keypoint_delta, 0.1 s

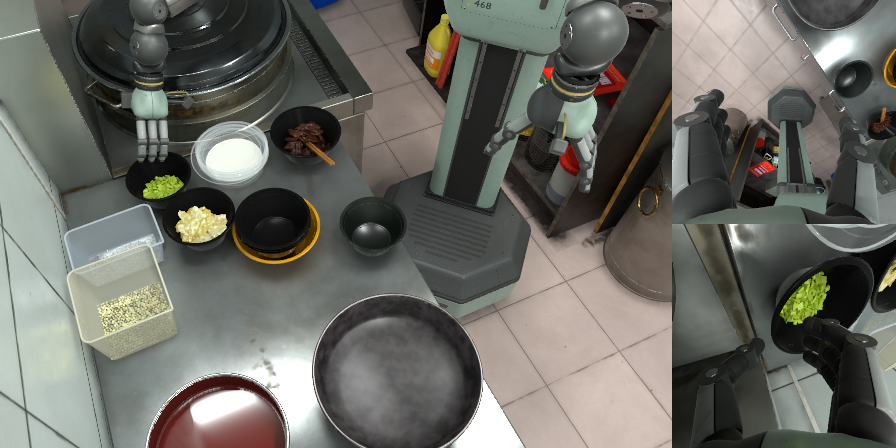R -428 979 900, -16 89 -42, 43 -32 -84, 44, tips 0 -32 145, 23 30 146, 0 30 146, -23 30 146. L 319 679 602, 0 100 0, -93 0 36, 126, tips 0 76 145, 23 -74 147, 0 -74 147, -23 -74 147. Camera 1067, 0 82 58, 100 0 0

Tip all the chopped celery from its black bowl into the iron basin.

R502518497502498497498501504t500504500i500499500m500499500r500499500 L500500500500500500500500500
